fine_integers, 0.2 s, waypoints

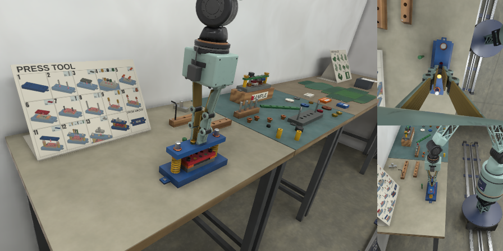R 676 9 971, 1 -1 -100, -90 44 -1, 13. Base. Camera 491 623 1292, 31 -85 -42, -92 -38 10
67586,864,97097,-16640,26604,-201,1304,0,0,0

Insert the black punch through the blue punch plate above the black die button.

67586,864,95996,-16629,26589,-211,775,-12,10,-1
